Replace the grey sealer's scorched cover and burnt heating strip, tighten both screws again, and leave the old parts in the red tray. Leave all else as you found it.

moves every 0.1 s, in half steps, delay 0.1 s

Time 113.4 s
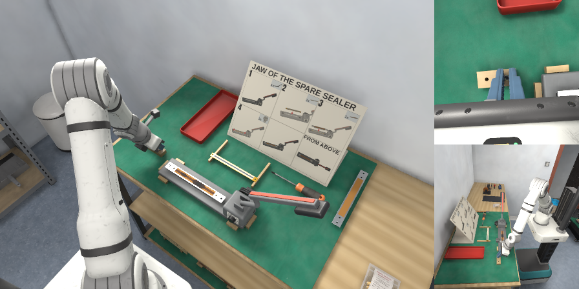C552 R440736435526590535580500440008e433603368

R501508501
R500506500
hold
hold
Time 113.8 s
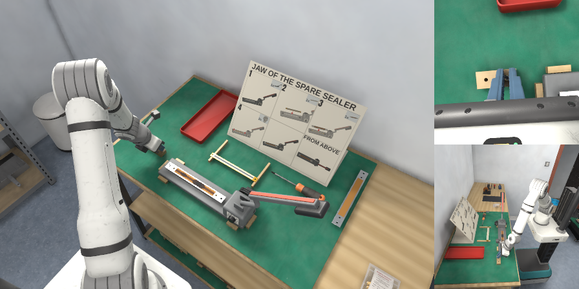C552 R440738435526590535580500440008e433604368

R500500500
hold
R500500500500500500509
hold
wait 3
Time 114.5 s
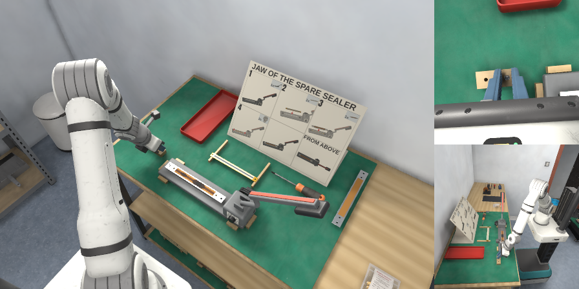C552 R440738435526590535580500440017e433604369

hold
R499484499
R500466489500500500503
R516452456501504499500
R535450424503510497500
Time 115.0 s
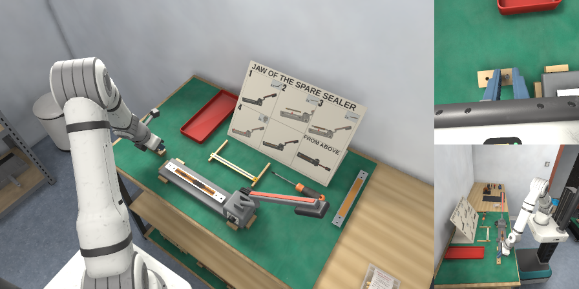C552 R440733433526590535580500440020e434598363

R550462407503514497500
R551484409501514499500
R535502438
R516510473499504499500
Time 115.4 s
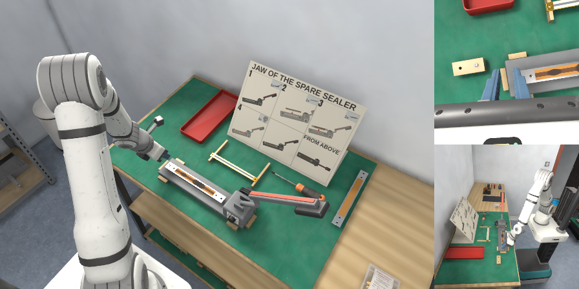C552 R450726415531589535574500433020e438590354

R504510493
hold
hold
hold
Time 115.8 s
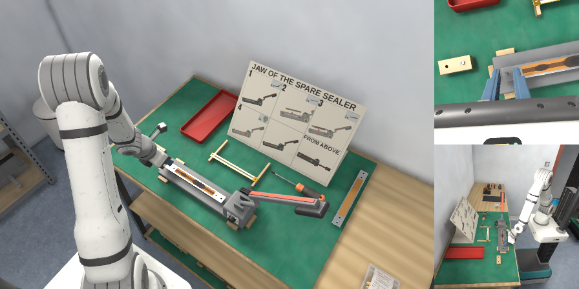C552 R451728413532589534574500432020e438591355

R504514504
R508526509
R507524507
R500514503
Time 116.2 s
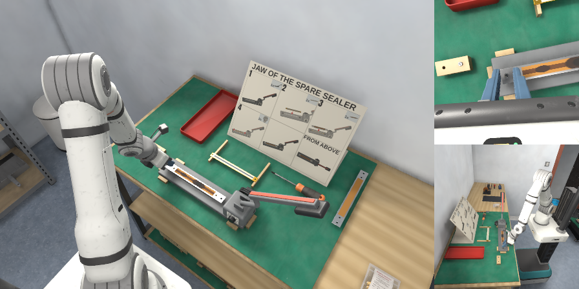C552 R452732414532589534574499432020e438593359

R499506499
hold
hold
R500500500500500500488
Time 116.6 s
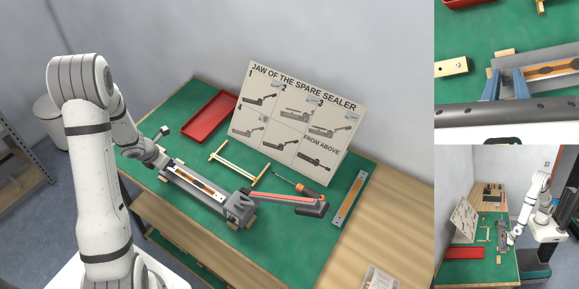C552 R452733414532589534574499432020e438594359

hold
hold
hold
hold
